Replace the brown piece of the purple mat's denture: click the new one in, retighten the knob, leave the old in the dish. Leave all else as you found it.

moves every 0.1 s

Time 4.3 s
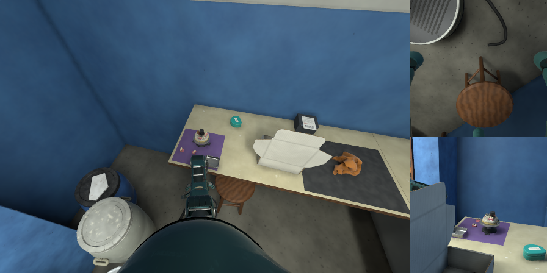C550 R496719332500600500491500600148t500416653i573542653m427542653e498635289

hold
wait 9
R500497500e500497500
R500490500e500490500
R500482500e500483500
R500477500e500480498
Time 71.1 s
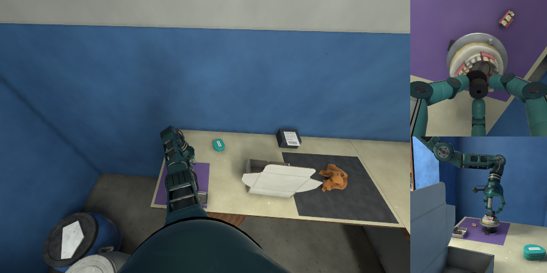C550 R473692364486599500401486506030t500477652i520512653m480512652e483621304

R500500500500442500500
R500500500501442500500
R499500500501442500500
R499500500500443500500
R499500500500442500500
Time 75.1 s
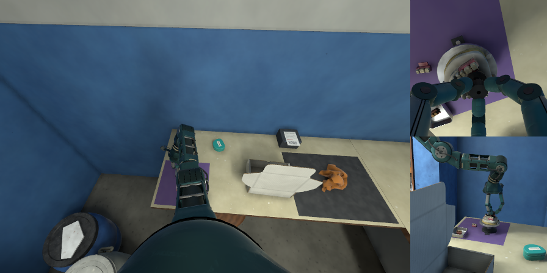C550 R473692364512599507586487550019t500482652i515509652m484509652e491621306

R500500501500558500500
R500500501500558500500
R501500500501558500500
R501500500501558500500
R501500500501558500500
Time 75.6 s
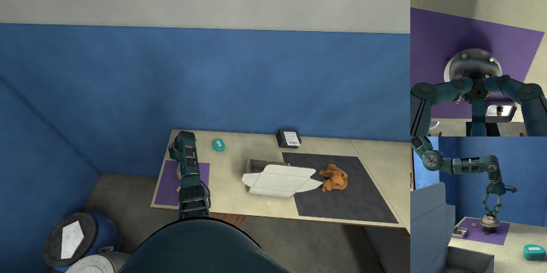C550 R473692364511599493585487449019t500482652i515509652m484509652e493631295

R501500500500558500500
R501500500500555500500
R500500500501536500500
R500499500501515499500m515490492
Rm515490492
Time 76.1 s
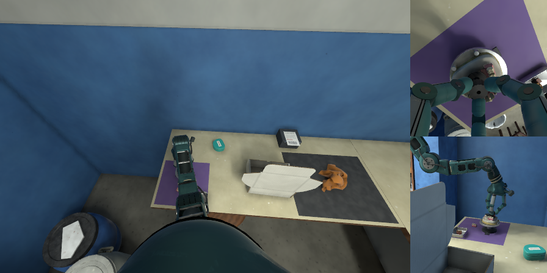C550 R473692364505599488537487408019t500482652i515509652m484509652e491634290

Rm515490492
Rt500510496i488492494m512492494
R500499500500499500500t500504499i495497498m505497498
Rt500499500i501500500m499500500
R500500500t500499500
R500500500500497500500t500498499i501501499m499501499
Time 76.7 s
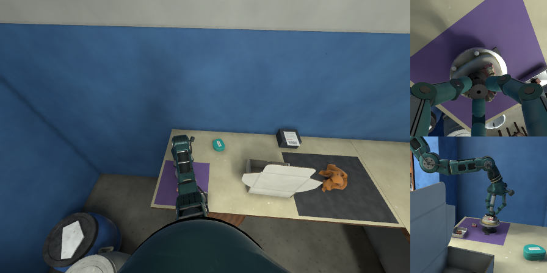C550 R473692364505599488537487408023t500481652i517510653m483510653e491634290

R500500499499478500500t500498499i502501499m498501499
R499500499499457500500
R499500499500446500500t500499500
R500500499500442500500i502501500
R500500500500442501500t500499501m499500501
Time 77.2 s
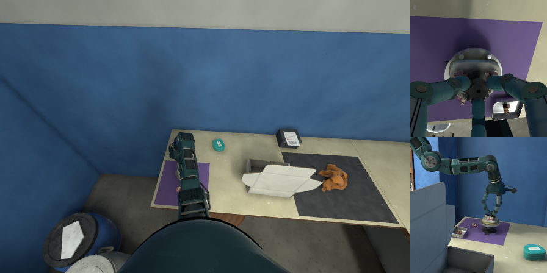C550 R473692364513599495589486457027t500478652i519511652m481511652e492631294

R500500500499442501500i501501501
R500500500499442500500
R500500500500442500500t500499500
R500500500500442500500
R501500499499442500500
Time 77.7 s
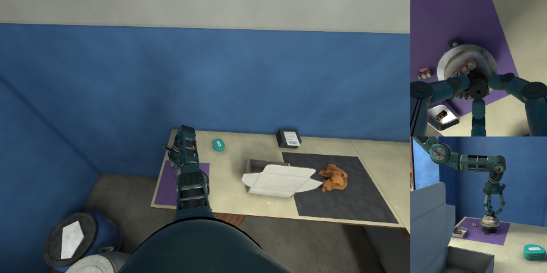C550 R473692364512599507586486548030t500477652i520512653m480512653e491622305

R501499500499442500500
R500499500499442500500
R500499500499442500500
R500499500500442500500
R500499500500442500500
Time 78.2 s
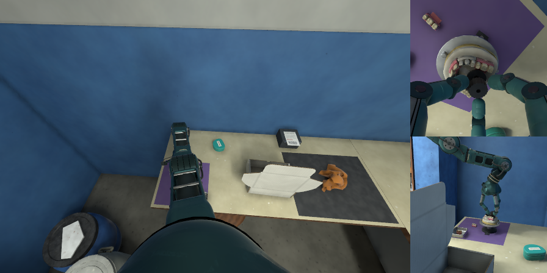C550 R473692364498599514488486598030t500477652i520511653m480512653e486612312

R500500499500442499500
R500500500500442499500
R500500500500442500500
R500500501500442500500
R500501500500442499500
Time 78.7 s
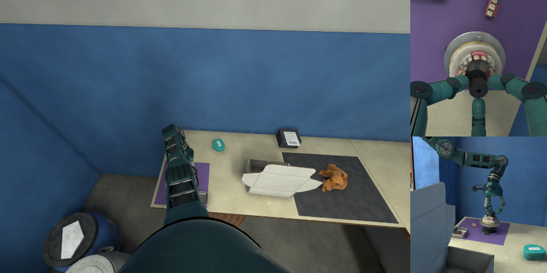C550 R473692364487599505408486537030t500477652i520511653m480512653e483619306

R500501500500442499500
R500500500500442500500
R500500500500442500500
R500500500500442500500
R499500500500442500500
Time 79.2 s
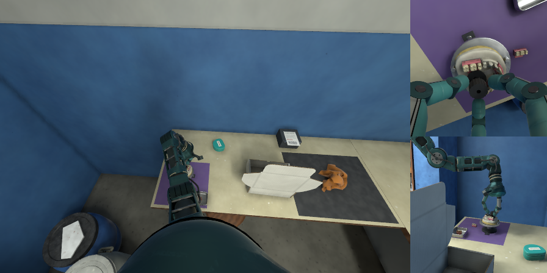C550 R473692364490599491423487437030t500477652i520511653m480512653e485629295

R499500500501442500500
R500501500501442501500
R500500500500445501500
R500500501500464500500
R501500501501486500500
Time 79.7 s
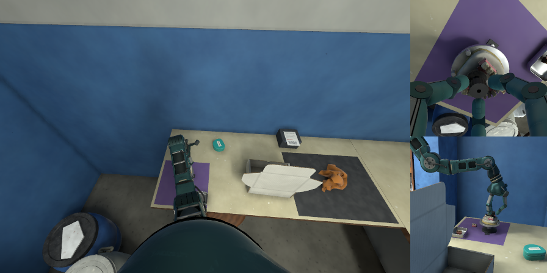C550 R473692364500599487503487401030t500477652i520511653m480512653e489634290

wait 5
R500500499
hold
hold
hold
Rt500505500i495497500m504497500
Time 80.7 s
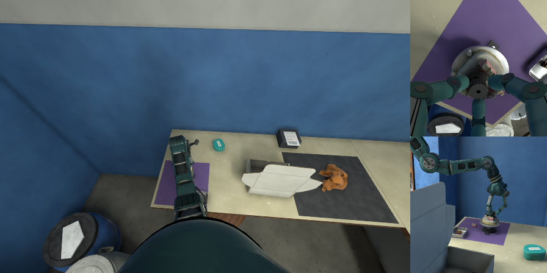C550 R473692364501599488508487401030t500477652i520511653m480512653e490634290

hold
Rt500505500i495497500m505497500
R500500500499501500500t500499500i499499500m505497500
Rt500505498i493496497m506496497
R500501500500504500500t500510495i487492493m512493493
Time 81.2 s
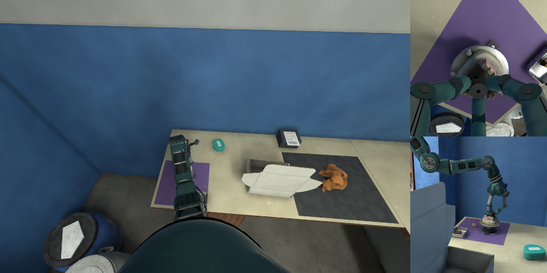C550 R473692364501599487507487401022t500480653i517510653m484509653e489634290

R501501500500523500500
R501500499500544500500
R501500499500555499500t500510496i488493493
R501500499500558499500t500512495i487492492m513492493
R501500499500558500500t500513494i485491491m515491491
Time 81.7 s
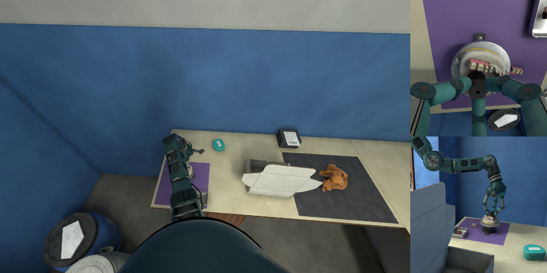C550 R473692364492599490438487423020t500481652i515509652m484509652e486631293

R501500499500558500500i485491491
R501499499500558499500t500513494m516491491
R500499499500558499500
R500499499500558500500
R500499499500558500500
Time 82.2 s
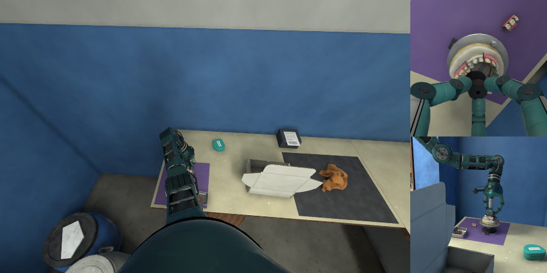C550 R473693364487599503402487518020t500481652i515509652m484509652e483622303

R500499499499558500500
R500499499500558500500
R500499499500557500500
R500499499500558501500
R500500499500558501500
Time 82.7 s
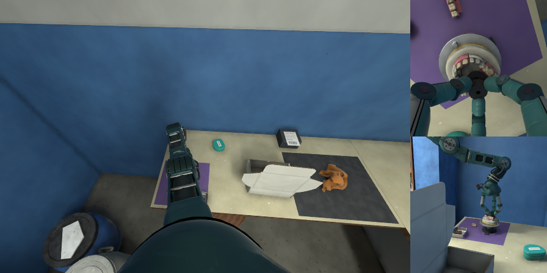C550 R473693364496599513468487594020t500481652i515509652m484509652e484612312

R500500499500558501500
R500499500500558501500i485490492m516490491
R500500500501559501500
R500500500501559500500i484490491m515490491
R499500500501558500500
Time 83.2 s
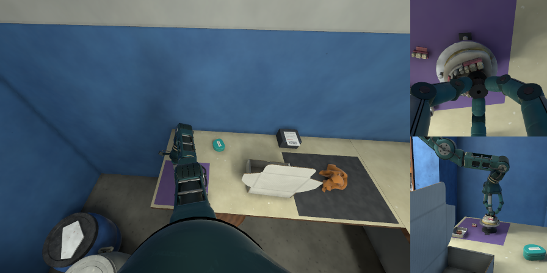C550 R473693364508599510559487580020t500482652i516509652m485509652e490619307

R500500500501558501500
R500500500502558501500
R500500500502559500500
R500500501501559500500
R500500501501558500500
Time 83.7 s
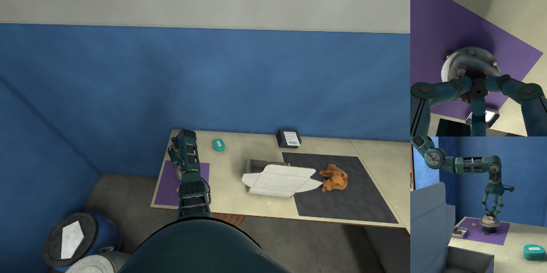C550 R473693364513599496596486477020t500481652i516509652m485509652e493629297

R501500500502558499500
R501500500502559499500
R501500500502555499500i484489491m514490492
R500499501502534500500i485489491m514490492
R500499500502513500500i485489491m514490492
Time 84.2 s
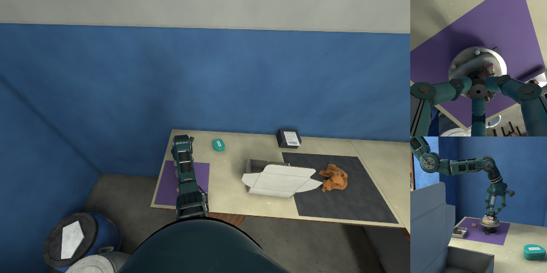C550 R473693364505599487541486410020t500481652i515509652m485509652e491634290

Ri485489491m514490492
Ri485489491m514490492
Rt500510496i488492494m511493494
Rt500503499i496497498m504497498
R500500500500499499500t500499500i501500500m499500500
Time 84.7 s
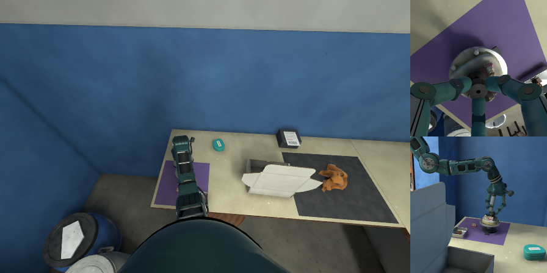C550 R473693364504599488537487408020t500481652i516509653m485509652e491634290

Rt500499500
R500500500500495500500t500498500i501501500m499501500
R500500500500476500500t500498500i502501500m498501500
R500500500500454500500
R500499500500443500500
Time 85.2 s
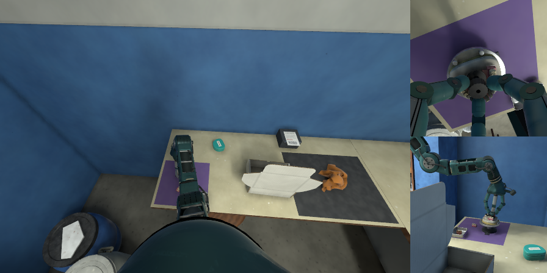C550 R473693364508599489558487420026t500478652i518510653m483510652e492633291

R500499500500440500500i502501500m498501500
R500500500499440500500
R500500500499440501500
R500500500500439501500
R500500500500440500500
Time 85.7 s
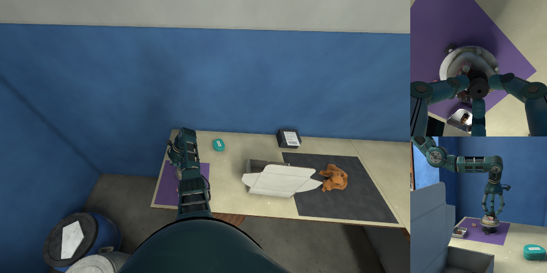C550 R473693364513599504596486526029t500477652i520512653m481511652e492626301

R500499500499440500500
R500499500499440500500m499500500
R501499500499440500500
R501499500499440500500
R500499500500440500500
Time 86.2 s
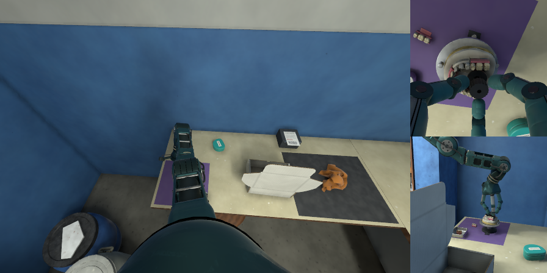C550 R473693364503599513519487597030t500477652i520512653m480512652e487614312

R500500499500440500500
R500500499500440500500
R500499501500440500500
R500500501500440499500
R500500501500440499500
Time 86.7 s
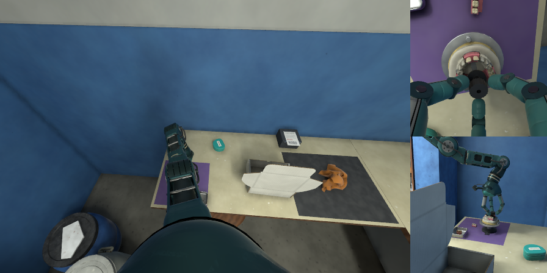C550 R473692364489599508422486561030t500477652i520512653m480512652e483616309

R500500500500440499500
R500500500500440500500
R500501500500440500500
R500501500501440500500
R500500500501440500500
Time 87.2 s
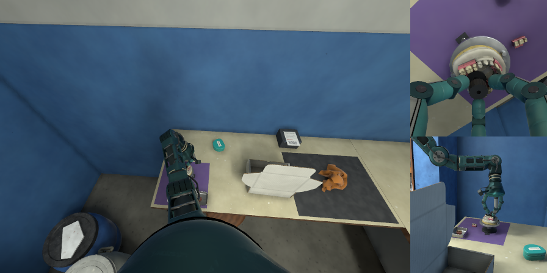C550 R473693364488599494411487457030t500477652i520512653m480512652e484628297

R499500500500440500500
R499500500500440500500
R500500501500444500500
R501500501501465500500
R501500500501487500500
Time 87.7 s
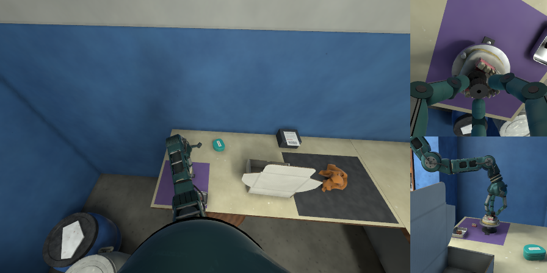C550 R473692364499599487484487402030t500477652i520512653m480512652e488633291

hold
R500500500500500501500
hold
hold
Rt500503500i497498500m502499500
R500500500500501500500t500505500i495497500m504497500
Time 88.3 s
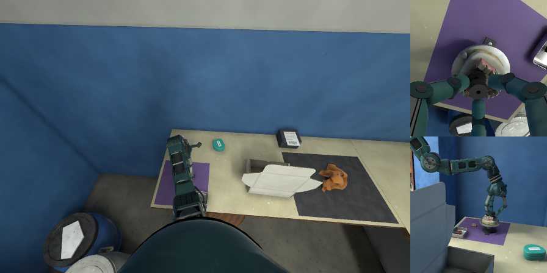C550 R473693364498599487486487402030t500477652i520512653m480512652e489634290

Rt500505500i495497500
Rt500501500i495497500m505497500
Rt500504498i495497497m505497498
R500500499500505500500t500512494i485491491m514492492
R500500499500524500500t500520490i476486484m523487485
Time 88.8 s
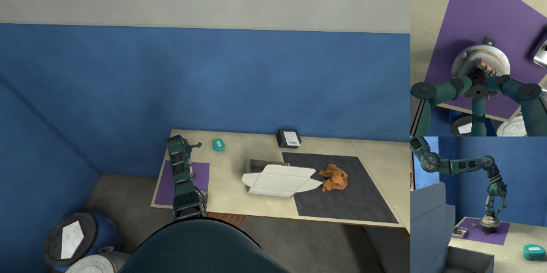C550 R473693364498599488483487402021t500481652i515509653m484509653e488634290

R500500499499544500500t500522488i474485482m526485482
R500500499500555500500m525485483
R500499499500558499500t500521489
R500499499500559499500
R500499499500559500500
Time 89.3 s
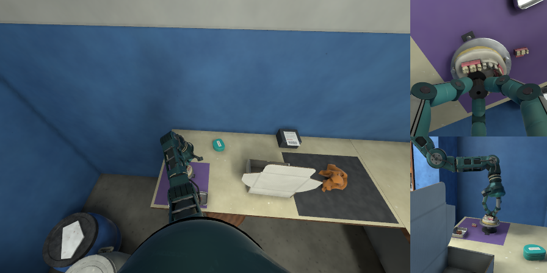C550 R473693364488599495411487457019t500482652i515508652m485509652e484628297

R500499499500559500500
R500499499499558500500
R500499499499558500500
R500499499500558500500
R500499499500559500500
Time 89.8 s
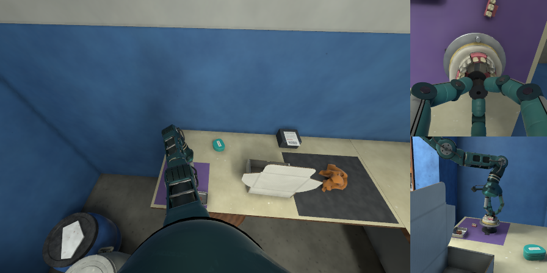C550 R473693364489599508420487558018t500482652i515508652m484509652e483617308

R500499499500559500500
R500499500500559500500
R500499500500558500500
R500499500500558501500
R500499500501559501500
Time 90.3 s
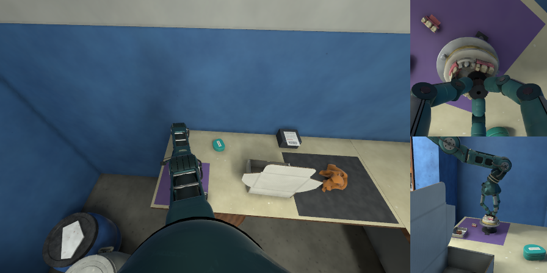C550 R473693364502599513513487598018t500482652i515508652m485509652e487613312

R500499500501559500500
R500499500501559500500
R500499500501558501500
R500499500501559501500
R501499500501559500500
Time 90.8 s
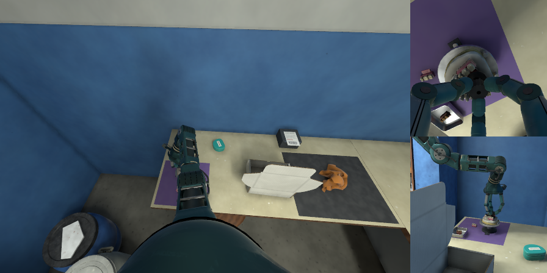C550 R473693364512599505589487545018t500482652i515509652m485509652e492624303

R501499500501559500500
R501500500501559499500
R501500500501559499500
R501499499502559499500
R501499499502555499500
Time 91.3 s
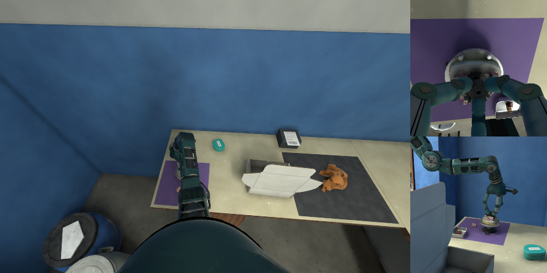C550 R473693364509599490575486435018t500482652i515508652m485509652e492632293

R500499500502535499500
R500500500502514499500
hold
hold
R500500500500509499500
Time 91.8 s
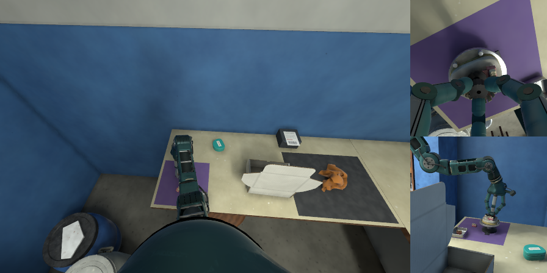C550 R472693364506599489551487415018t500482652i515509652m485509652e491634291

R501500500500517499500
R501500500501514499500
hold
Rt500520490i474483482m524485484
Ri474483482m523485483
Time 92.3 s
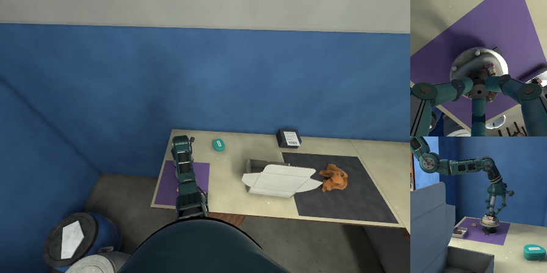C550 R473693364505599488537487408019t500483652i516509652m485509652e491634290

Rt500515493i480487488m518489489
Rt500505498i493495497m507496497
Rt500499500i501500500m500500501
R500500499t500499500m499500500
Rt500498499i501501499m499501499
Rt500498499i502501499m499501499
R501499500t500495500i505503500m495503500
R501491500t500488500i510506500m490506500
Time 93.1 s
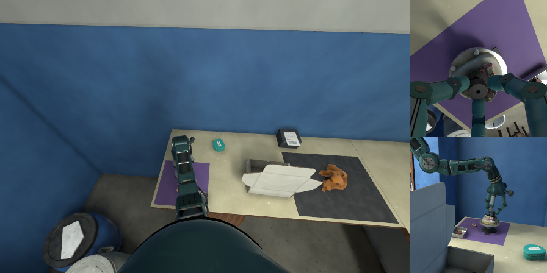C550 R473692364505599488537487408030t500476652i520512652m481511652e491634290

R500482499500499500500t500484500i513508500m486508500
R500470498502495501500t500482500i515509500m484509500
R500462495504490502500t500483500i516509500m484509500
R501458491506487503500t500489501
R501458489506486504500
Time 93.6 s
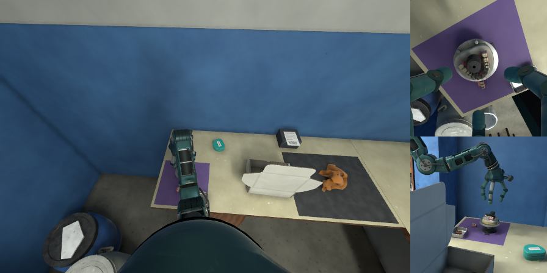C550 R473674361503600496551495414077t500452652i540523652m460523652e492636287

R502465490504488503500
R501474493503491502500
R500487497501495501500
R500496499
hold
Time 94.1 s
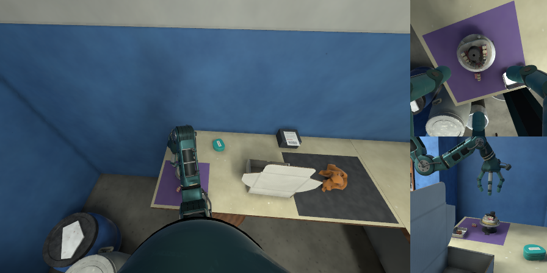C550 R473665359501600500560500420080t500452653i542524652m459524652e494637286

hold
hold
hold
R500500501
hold
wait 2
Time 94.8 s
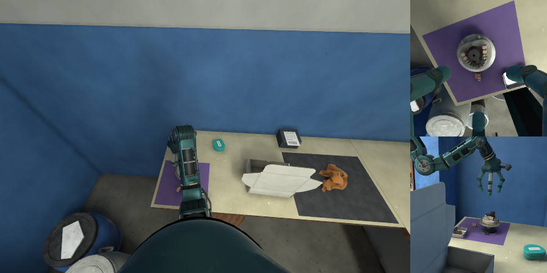C550 R473665359501600500560500420080t500452653i542524652m459524652e494637286

hold
hold
hold
hold
hold
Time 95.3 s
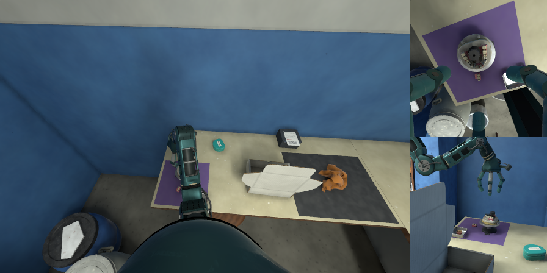C550 R473665359501600500560500420080t500452653i542524652m459524652e494637286

hold
hold
hold
hold
hold
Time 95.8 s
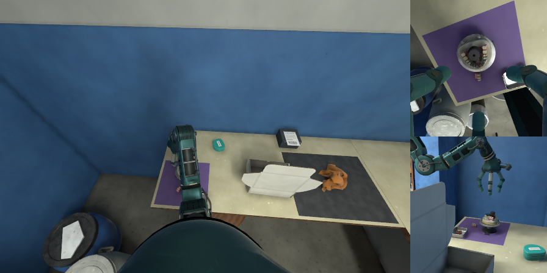C550 R473665359501600500560500420080t500452653i542524652m459524652e494637286

done
